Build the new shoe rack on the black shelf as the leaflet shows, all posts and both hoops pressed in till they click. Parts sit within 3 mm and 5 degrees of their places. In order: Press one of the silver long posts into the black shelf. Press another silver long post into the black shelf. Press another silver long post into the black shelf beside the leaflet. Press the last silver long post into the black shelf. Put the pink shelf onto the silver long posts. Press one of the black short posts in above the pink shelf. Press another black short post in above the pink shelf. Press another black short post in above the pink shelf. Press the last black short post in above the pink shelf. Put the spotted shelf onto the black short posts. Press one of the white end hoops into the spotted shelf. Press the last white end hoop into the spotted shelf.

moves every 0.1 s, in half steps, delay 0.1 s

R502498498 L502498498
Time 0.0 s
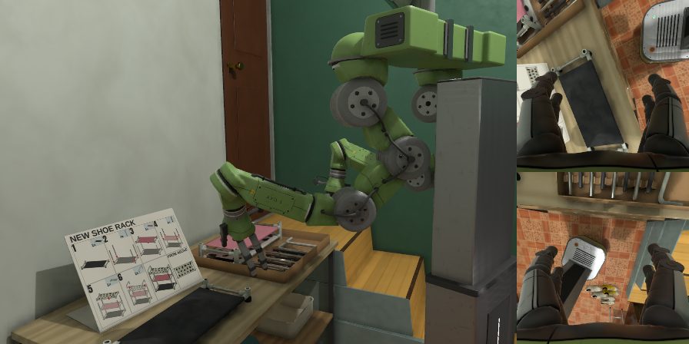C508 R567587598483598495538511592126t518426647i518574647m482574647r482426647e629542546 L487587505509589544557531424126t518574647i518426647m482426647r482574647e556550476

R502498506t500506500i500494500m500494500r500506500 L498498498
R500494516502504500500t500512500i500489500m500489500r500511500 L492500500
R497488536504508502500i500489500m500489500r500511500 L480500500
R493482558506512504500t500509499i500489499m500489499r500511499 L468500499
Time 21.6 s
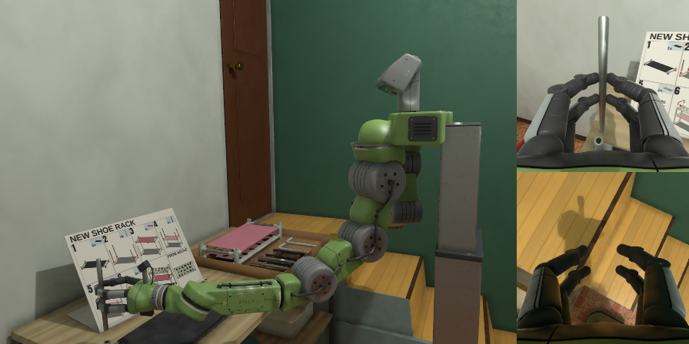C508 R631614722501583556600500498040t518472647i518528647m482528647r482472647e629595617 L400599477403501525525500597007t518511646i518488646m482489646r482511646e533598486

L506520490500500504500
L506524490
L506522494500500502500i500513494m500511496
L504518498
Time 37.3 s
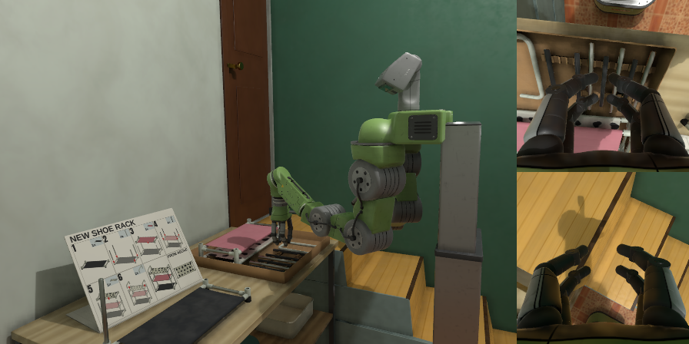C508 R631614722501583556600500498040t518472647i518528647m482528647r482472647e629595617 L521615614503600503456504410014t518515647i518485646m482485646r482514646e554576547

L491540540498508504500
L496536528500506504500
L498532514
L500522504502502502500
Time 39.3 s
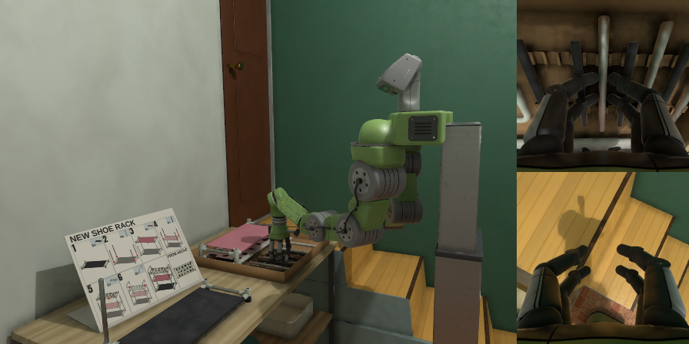C508 R631614722501583556600500498040t518472647i518528647m482528647r482472647e629595617 L519637624500600500450500413014t518515647i518485646m482486646r482515646e553583554

hold
hold
L502504496t500497500i500502500m500502500r500498500
Lt500495500i500505500m500505500r500496500
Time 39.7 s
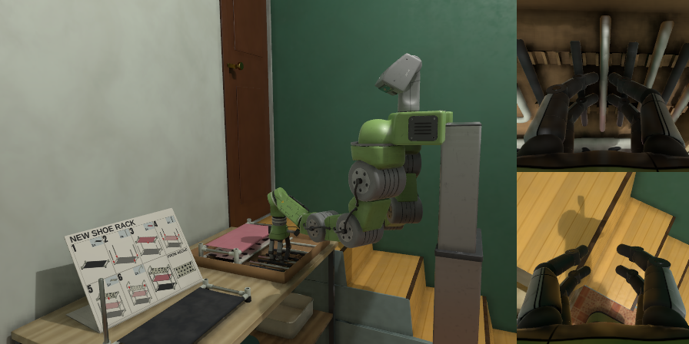C508 R631614722501583556600500498040t518472647i518528647m482528647r482472647e629595617 L519637624500600501450500413013t518515647i518486647m482486647r482515646e553583554

Lt500495500r500496500
Lt500499500i500501500m500501500r500501500
Lt500496498i500505498m500505498r500495498
Lt500493496i500510495m500510495r500490496
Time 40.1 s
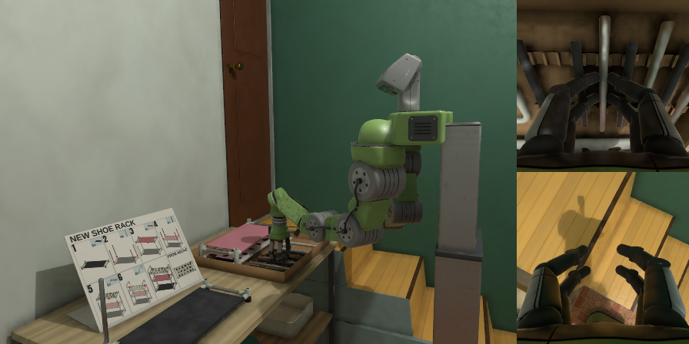C508 R631614722501583556600500498040t518472647i518528647m482528647r482472647e629595617 L519637624500600500450500413009t518513647i518488647m482488647r482513647e553583554

Lt500490496i500513494m500513494r500487495
L500496498t500491496
L500486496
L502468494
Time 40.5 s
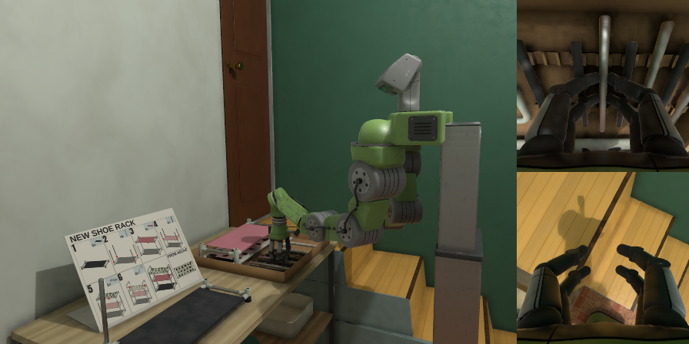C508 R631614722501583556600500498040t518472647i518528647m482528647r482472647e629595617 L519636624500600500450500413007t518512646i518489646m482489646r482512646e553583555

L506452486
L514436474
L521428458
L527422444
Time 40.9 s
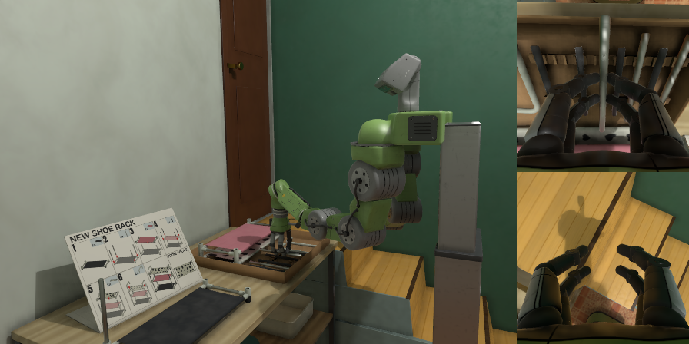C508 R631614722501583556600500498040t518472647i518528647m482528647r482472647e629595617 L521626620500600501450500413007t518512646i518489646m482489646r482512646e554580553

L529424436500498498500
L521434440502494496500
L507450450504488494500
L489468464506480490500
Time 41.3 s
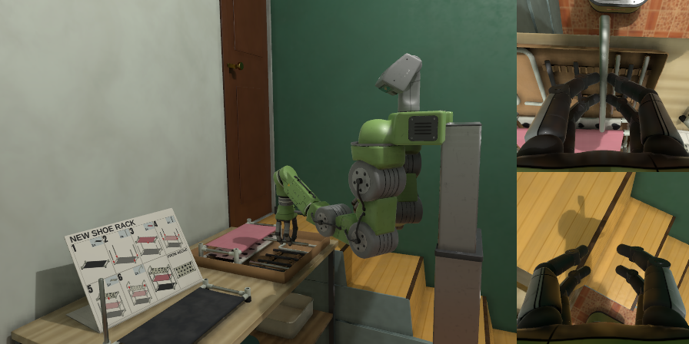C508 R632614722501583556600500498040t518472647i518528647m482528647r482472647e629595617 L526612608500600503453503412007t518512646i518489646m482489646r482512646e558575543

L472484476510474486500
L462494483514470486500
L458498487516470486500
L456500485516468486500
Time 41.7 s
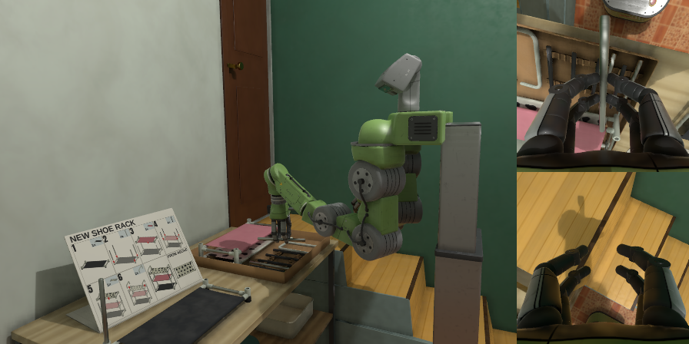C508 R631614722501583556600500498040t518472647i518528647m482528647r482472647e629595617 L520609604508599513471514405007t518512646i518489646m482489646r482512646e556573537

L456500483518468486500
L454498481518468486500
L454498481518468486500
L452498479518468488500
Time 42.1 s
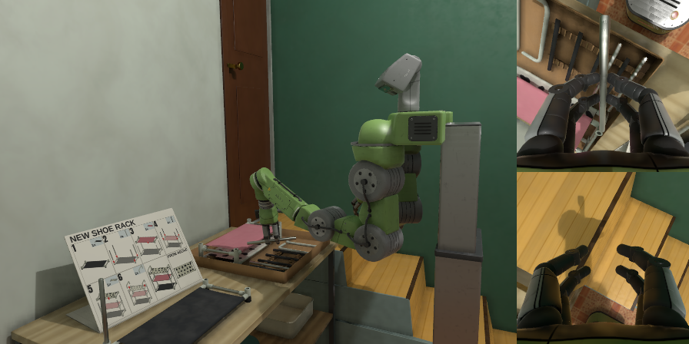C508 R631614722501583556600500498040t518472647i518528647m482528647r482472647e629595617 L510608602514595527495528404007t518512646i518489646m482489646r482512646e552575532

L452498477518468488500
L452496475518468488500
L450494473518468488500
L450494471518468488500
